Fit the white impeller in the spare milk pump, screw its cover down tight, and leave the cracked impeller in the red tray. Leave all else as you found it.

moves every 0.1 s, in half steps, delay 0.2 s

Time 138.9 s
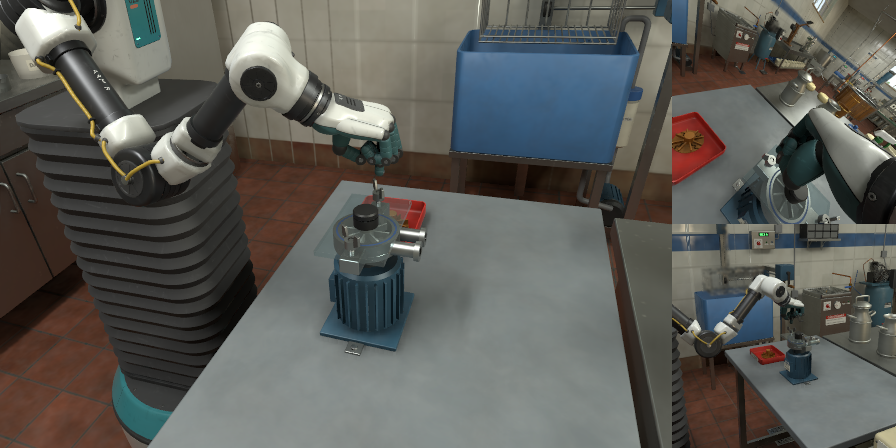C532 R509578414522597512597477503000t523544582i517548625m506544575r490540566l478539560e418583436

R497498504
R480508505
R463522507
R468532507
R487536506
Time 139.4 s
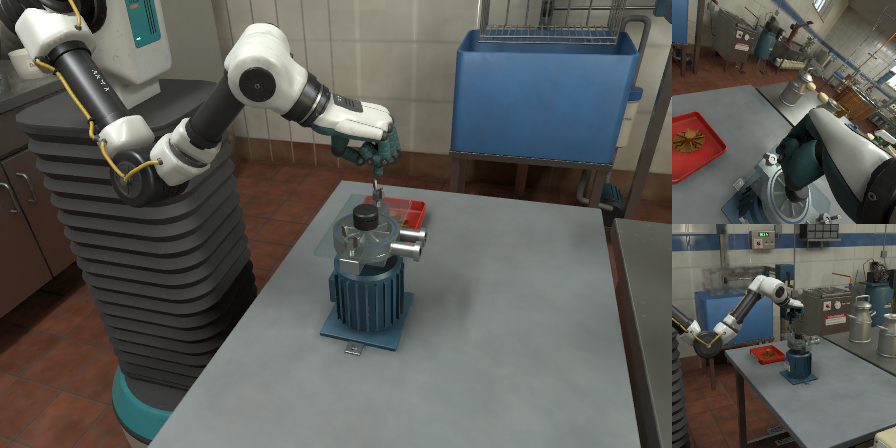C532 R508579415522597512597477503000t521544580i517548625m506544575r490540566l478539560e416584436

R506524513
R516508519
R522498518
R528496511
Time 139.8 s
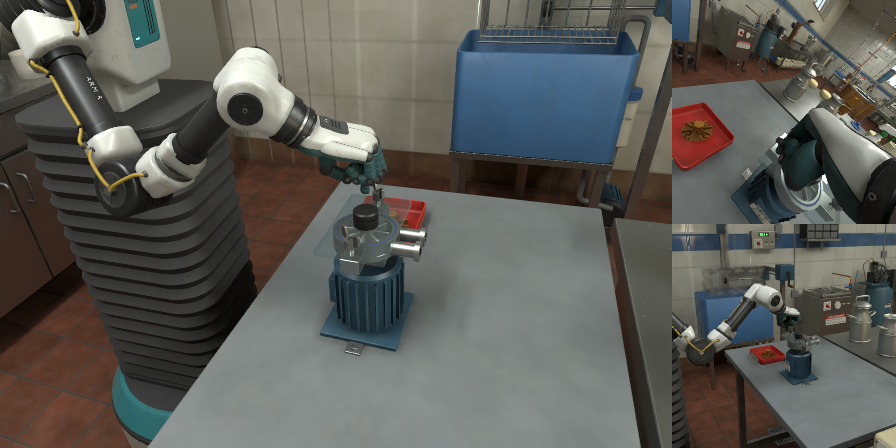C532 R505586417522597512597477503000t521544580i517548625m506544575r490540566l478539560e411588438

R529496501
R528496493i499504501
R521496483500500500500
R513498476
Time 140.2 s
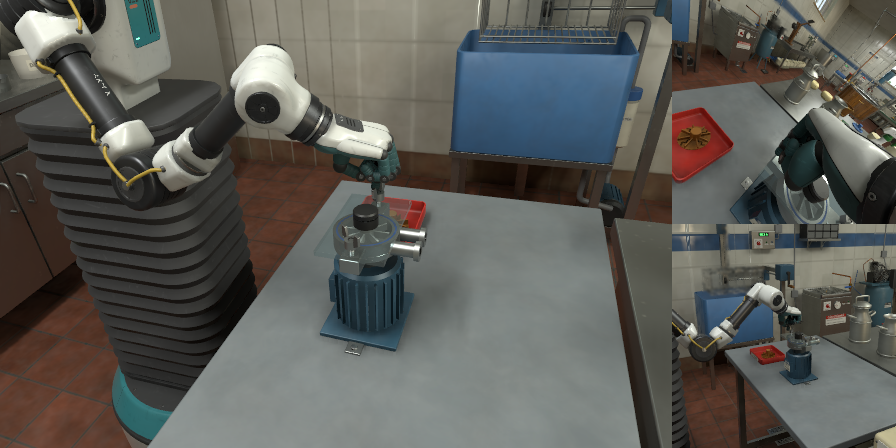C532 R509586418522597512597477503000t521544580i518545623m506544575r490540566l478539560e416587441

R502498472i499503501
R492496473i499504502
R483496477i499504502
R473496482i500501500
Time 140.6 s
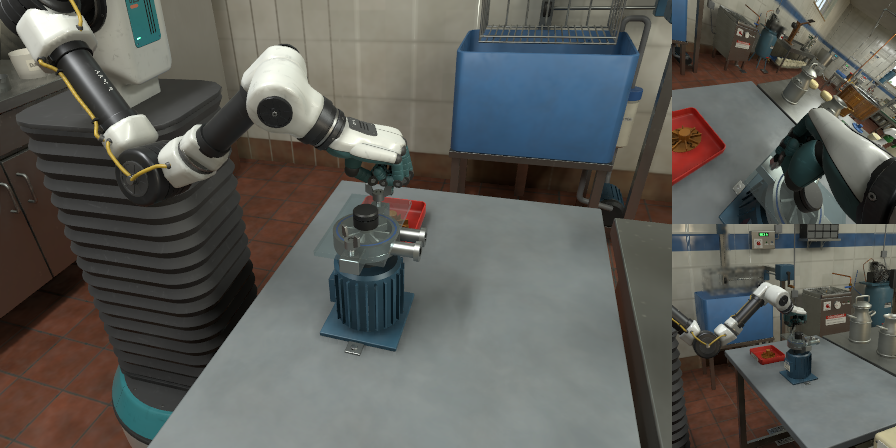C532 R513587414522597512597478503000t521544580i517547624m506544575r490540566l478539560e418584438

R468496493i500501500
R466498503i500498499
R468498513
R474498519i500498499
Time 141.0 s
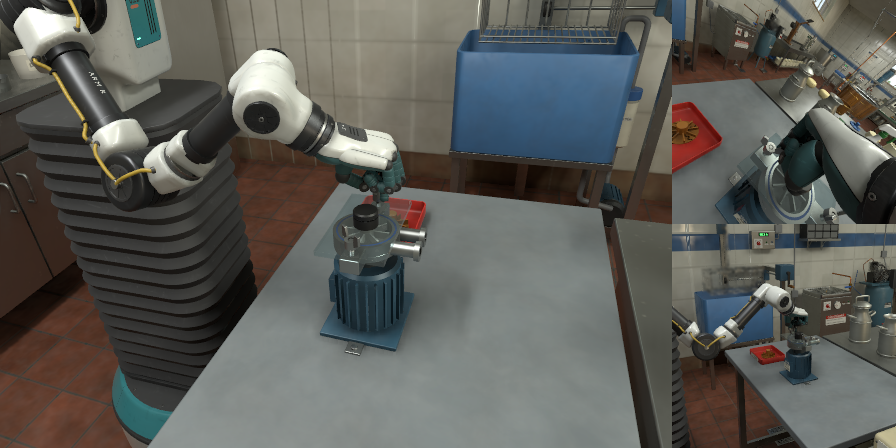C532 R509586410522597512597477503000t521544580i517551625m506544575r490540566l478539560e413585434

R484498527
R493496532
R504496531i500502501
R516498528
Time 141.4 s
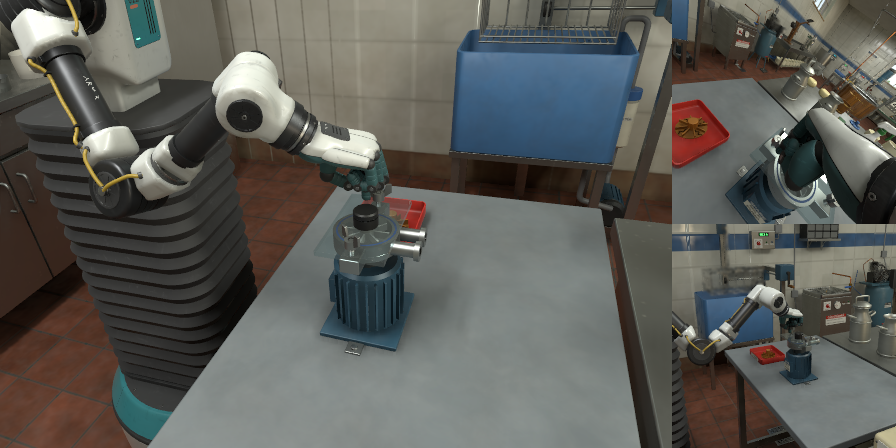C532 R504587413522597512597477503000t521544580i517548624m506544575r490540566l478539560e409587434

R523498520
R528498513
R529498501
R528496493i499503501
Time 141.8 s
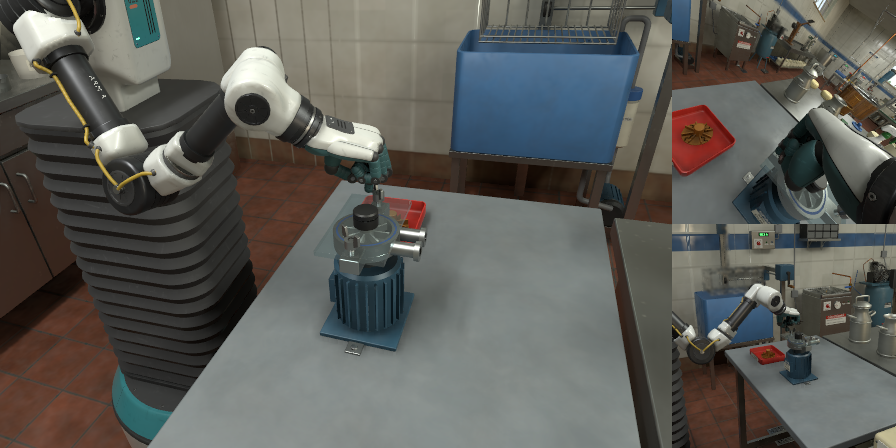C532 R506587418522597512597478503000t521544580i518547624m506544575r490540566l478539560e412588439

R521496483i499504501
R513498476
R502498472
R494496474
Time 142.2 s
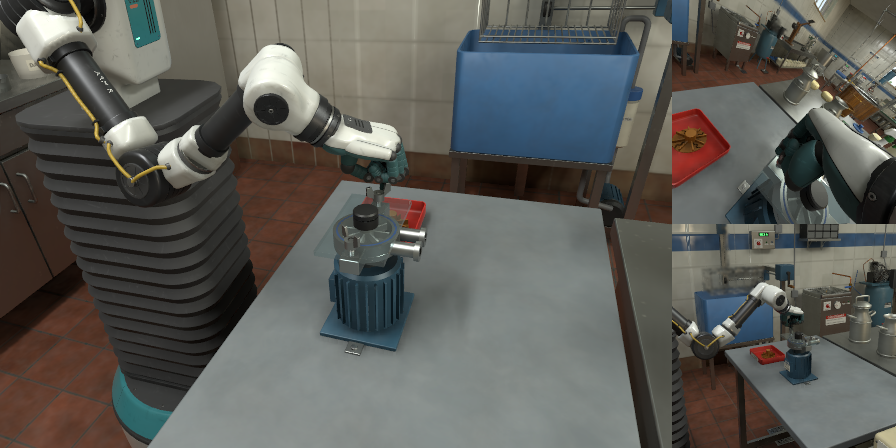C532 R512587416522597512597478503000t521544580i517547624m506544575r490540566l478539560e418586440

R483496477i499505502
R473496482i499505502
R468498493i499503501
R468498502
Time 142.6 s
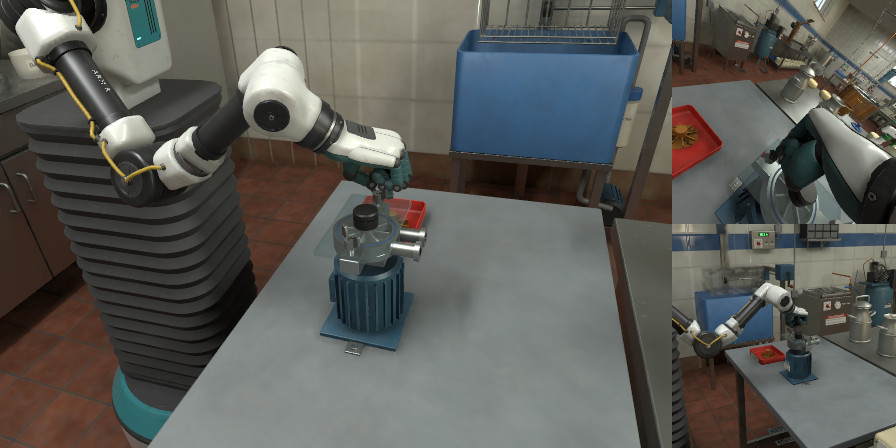C532 R512587411522597512597477503000t521544580i517549625m506544575r490540566l478539560e416584436

R470498512
R476498520i500498499
R484498519i500496499
Ri501495499
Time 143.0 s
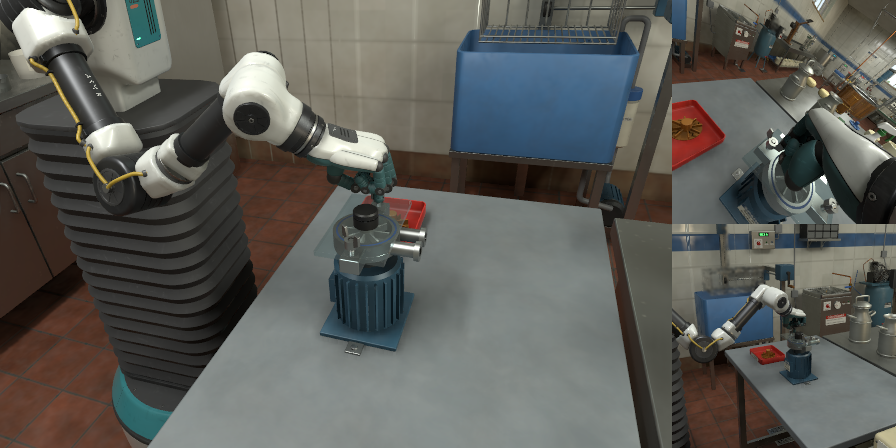C532 R506587410522597512597477503000t521544580i516556627m506544575r490540566l478539560e410586433

Ri501494498
Ri501494498
R498496505
R496496511i501493498
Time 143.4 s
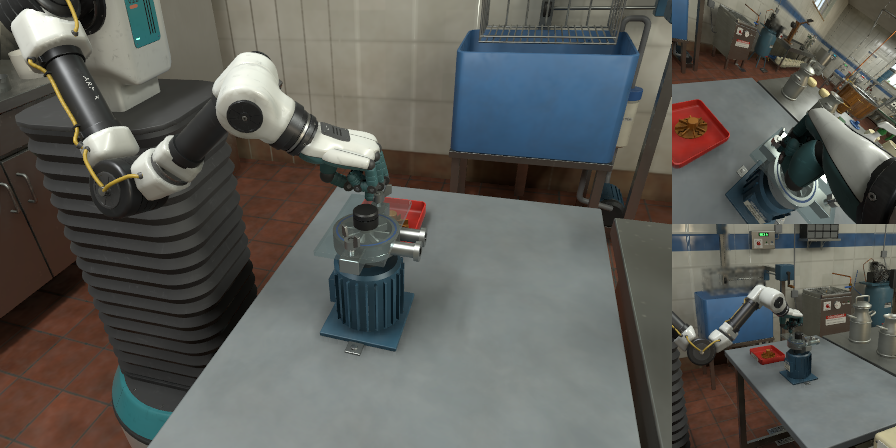C532 R504587412522597512597477503000t521544580i517551626m506544575r490540566l478539560e409587434

R495496522i501495498
R500498529i501495498
R508498531
R519498526i500499500
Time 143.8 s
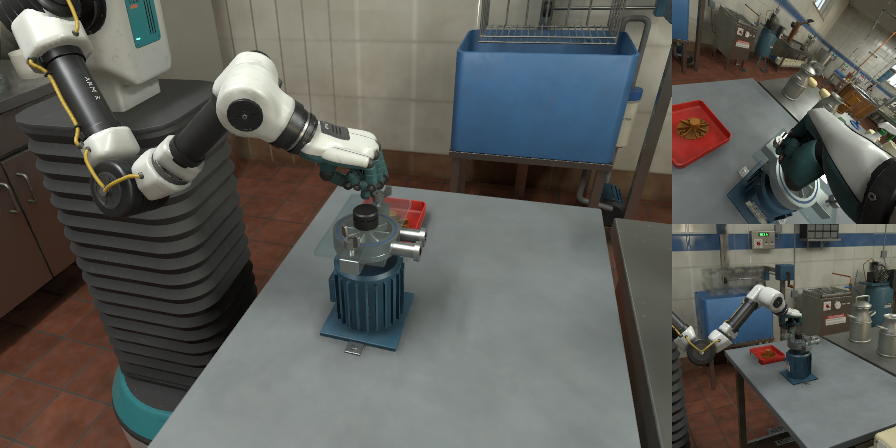C532 R504587413522597512597477503000t521544580i518546624m506544575r490540566l478539560e409588435

R527498518
R528498509i500502501
R528498498i499503501
R525498488
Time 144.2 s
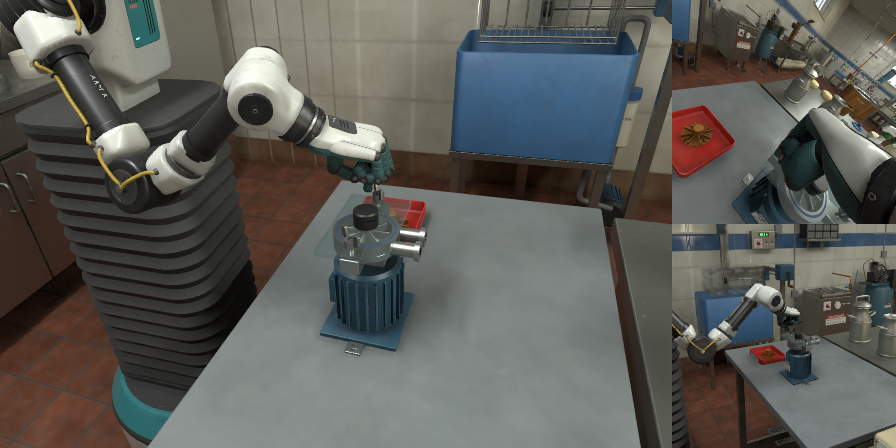C532 R507587418522597512597478503000t521544580i518542622m506544575r490540566l478539560e413588440

R517498481
R508498474i499503501
R497498470i499503501
R487496473i499504501
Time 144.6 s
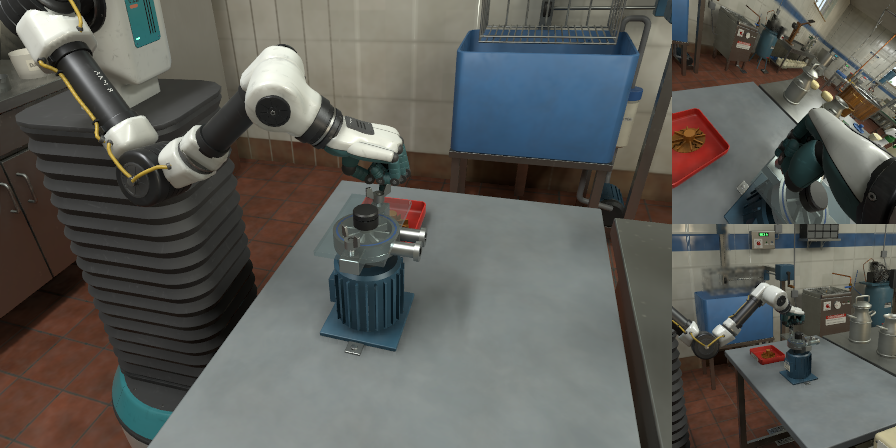C532 R512587416522597512597478503000t521544580i518544623m506544575r490540566l478539560e418585440

R476496478i499504501
R470496488i499505501
R465498497i499505501
R469498508i499503501
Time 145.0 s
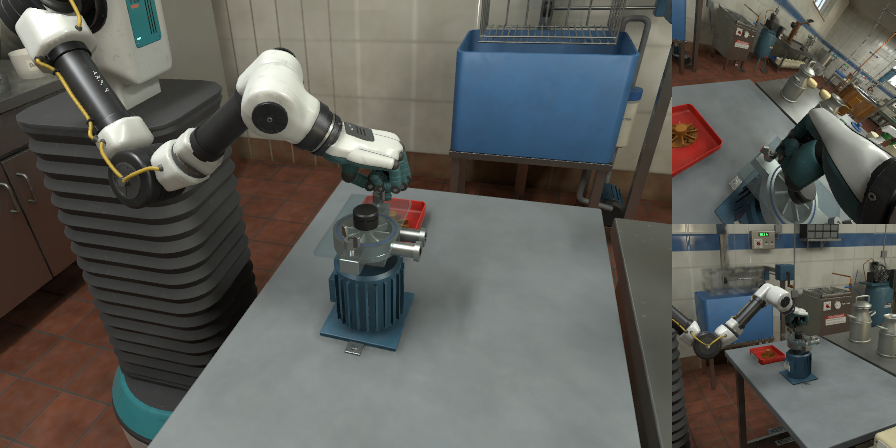C532 R510587410522597512597477503000t521544580i517548625m506544575r490540566l478539560e414585434

R470498516i500501500
R479498526
R488498530i500496499
R499498536i501492498
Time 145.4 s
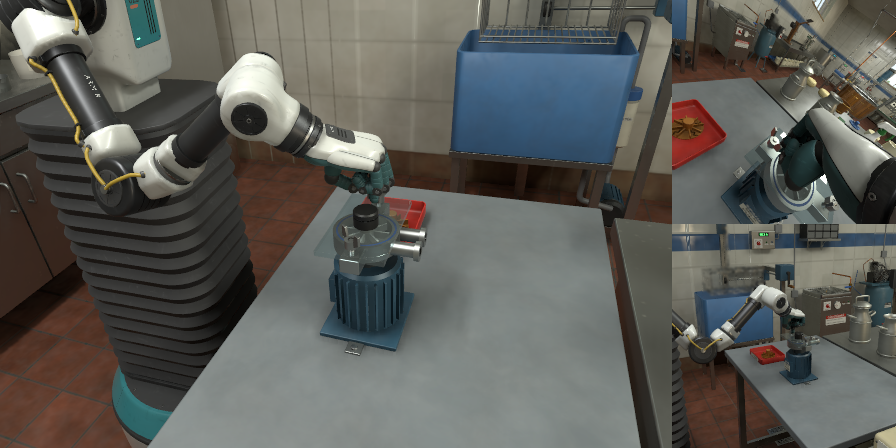C532 R505587411522597512597477503000t521544580i516554626m506544575r490540566l478539560e409586433

R512498534i501496499
R519496526
R527498518i500501500
R529498506
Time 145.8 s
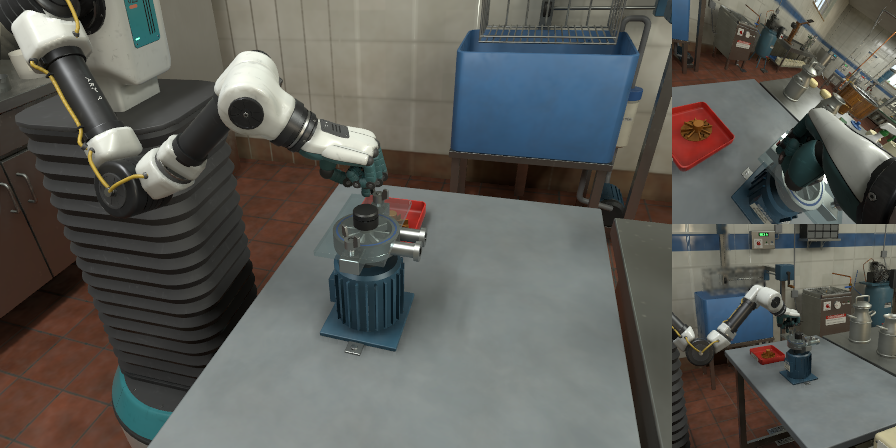C532 R504587416522597512597477503000t521544580i517547624m506544575r490540566l478539560e410589438

R530498497i499502501
R525498488i499505502
R519496480
R508496474
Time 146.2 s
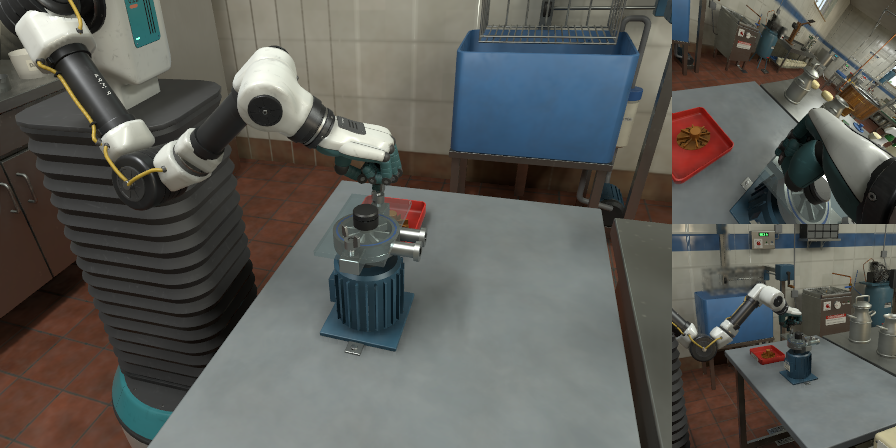C532 R511587417522597512597478503000t521544580i518544623m506544575r490540566l478539560e417586441

R498496472i499504501
R488496475i499504501
R479496479
R472498487i499503501
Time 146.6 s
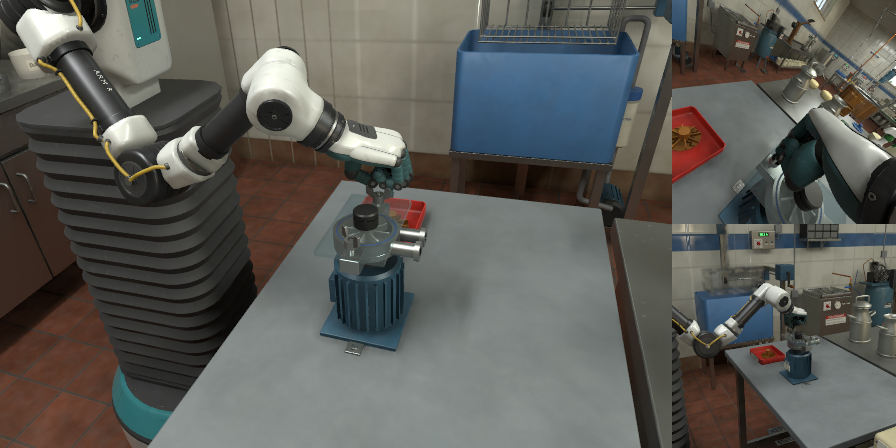C532 R513587413522597512597478503000t521544580i517548624m506544575r490540566l478539560e417584438

R466498494
R467496505
R469498515
R478498524i500497499
